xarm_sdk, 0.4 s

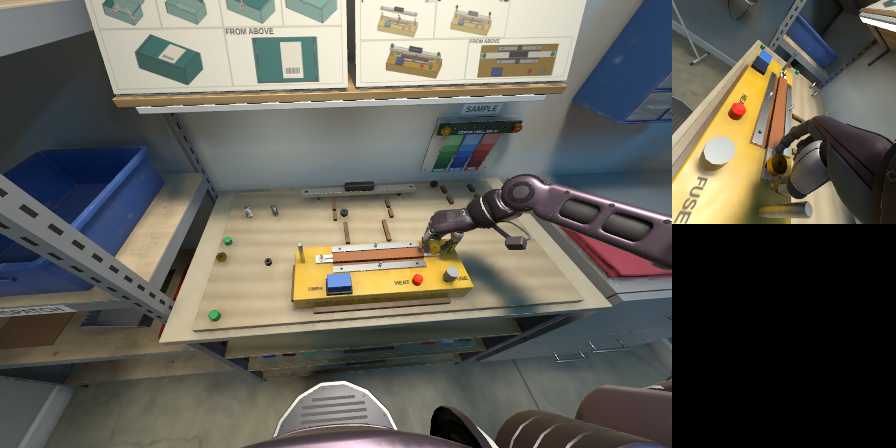R 422 -264 106, 0 0 -100, 33 94 0, 16, tips 7 19 104, 20 58 105, 6 38 58, -9 35 52, -18 34 47. Base. Camera 129 -9 542, 66 -4 -75, -7 -100 0
arm.set_servo_cartesian([422.1, -264.0, 105.9, 180.0, 0.0, 160.4])
arm.set_gripper_position(167)
arm.move_thumb(6.5, 19.5, 104.1)
arm.move_index(19.9, 58.2, 105.4)
arm.move_middle(5.7, 37.7, 58.1)
arm.move_ring(-8.6, 34.9, 52.0)
arm.move_little(-17.7, 33.5, 47.4)
base.move(0.0, 0.0, 0.0)

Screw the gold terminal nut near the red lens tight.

arm.set_servo_cartesian([422.5, -264.0, 105.5, 180.0, 0.0, 160.4])
arm.set_gripper_position(0)
arm.move_thumb(6.5, 35.9, 103.1)
arm.move_index(21.5, 42.0, 102.7)
arm.move_middle(5.7, 37.7, 57.3)
arm.move_ring(-8.7, 34.9, 51.5)
arm.move_little(-17.3, 33.6, 47.6)
